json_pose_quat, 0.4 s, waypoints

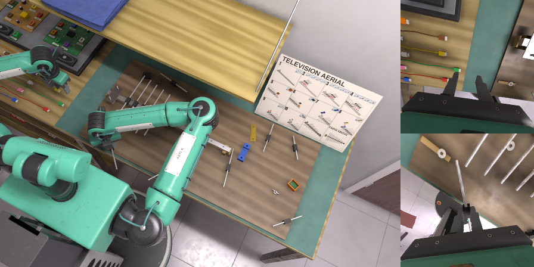R 300 85 72, 0 -1 -100, 72 -70 0, 15. L 412 384 121, 1 0 -100, 1 -100 0, 40. Base. Camera 8 -413 1343, 37 15 -92, 45 -89 4
{"right": {"position": [0.300, 0.085, 0.072], "rotation": [0.003, 0.921, 0.390, -0.002], "gripper": 0.015}, "left": {"position": [0.412, 0.384, 0.121], "rotation": [0.002, 1.000, 0.004, 0.006], "gripper": 0.040}, "base": [0.000, 0.000, 0.000]}

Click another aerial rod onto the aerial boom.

{"right": {"position": [0.345, 0.059, 0.110], "rotation": [-0.006, 0.948, 0.317, -0.024], "gripper": 0.000}, "left": {"position": [0.412, 0.383, 0.122]}}
